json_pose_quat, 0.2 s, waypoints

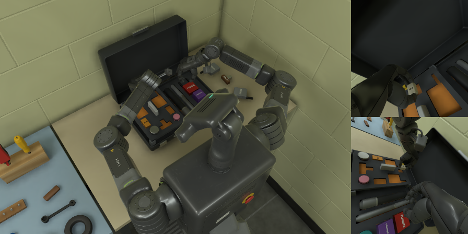R 505 -290 152, 0 0 -100, 70 71 0, 20, tips 15 29 124, 23 65 125, 6 64 125, -10 40 66, -21 39 59. L 584 -99 109, 0 0 -100, -100 2 0, 27, tips 15 -23 124, 24 -65 125, 7 -66 125, -10 -42 56, -22 -42 51. Base. Camera -258 329 1268, 46 -33 -82, -59 -81 0
{"right": {"position": [0.505, -0.290, 0.152], "rotation": [0.001, 0.381, 0.925, 0.002], "gripper": 0.020, "thumb": [0.015, 0.029, 0.124], "index": [0.023, 0.065, 0.125], "middle": [0.006, 0.064, 0.125], "ring": [-0.010, 0.040, 0.066], "little": [-0.021, 0.039, 0.059]}, "left": {"position": [0.584, -0.099, 0.109], "rotation": [0.002, -0.699, 0.715, 0.001], "gripper": 0.027, "thumb": [0.015, -0.023, 0.124], "index": [0.024, -0.065, 0.125], "middle": [0.007, -0.066, 0.125], "ring": [-0.010, -0.042, 0.056], "little": [-0.022, -0.042, 0.051]}, "base": [0.000, 0.000, 0.000]}

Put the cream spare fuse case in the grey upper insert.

{"right": {"position": [0.504, -0.288, 0.152], "thumb": [0.015, 0.030, 0.124], "little": [-0.021, 0.039, 0.060]}, "left": {"position": [0.587, -0.099, 0.103], "rotation": [0.001, -0.702, 0.712, 0.000], "gripper": 0.012, "thumb": [0.017, -0.043, 0.119], "index": [0.023, -0.054, 0.122], "middle": [0.006, -0.058, 0.122], "little": [-0.021, -0.041, 0.052]}}
